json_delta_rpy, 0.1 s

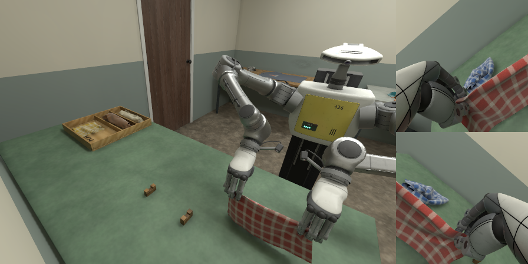R 740 -184 950, 21 -1 -98, 98 1 21, 0, tips 18 48 132, 25 62 135, 6 64 135, -11 58 131. L 747 17 952, 21 -1 -98, -98 7 -21, 0, tips 19 -51 130, 25 -64 135, 6 -60 133, -12 -58 131. Base. Camera 1156 -73 1410, -73 -48 -50, -56 82 3

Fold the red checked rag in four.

{}
